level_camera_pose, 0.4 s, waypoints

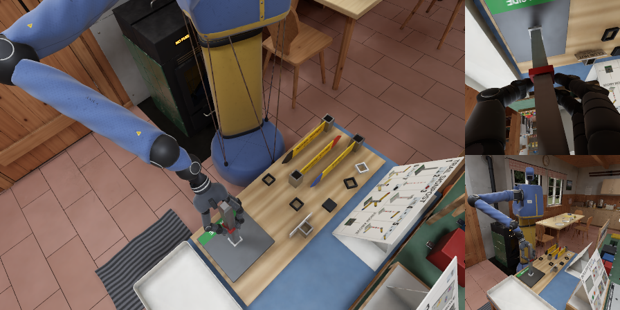R -96 931 305, 38 84 -38, 85 -15 50, 31, tips 0 -29 177, 15 30 178, -15 19 177. Base. Camera 1922, -8 85 52, 100 10 0
R476733326538584462585485550031t500500500i500500500m500500500 B500500500

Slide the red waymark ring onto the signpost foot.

R476755326538584461585485550015t500510497i500487496m500497499
